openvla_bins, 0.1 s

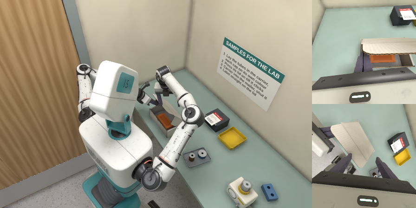R 85 0 1337, 18 62 77, 97 3 -25, 96. L 1 -4 1522, 56 30 77, 57 53 -63, 2. Base. Camera 1196, 0 -70 -71

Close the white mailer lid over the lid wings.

125 132 128 134 134 122 190 128 128 128 128 128 128 0 128 128 128
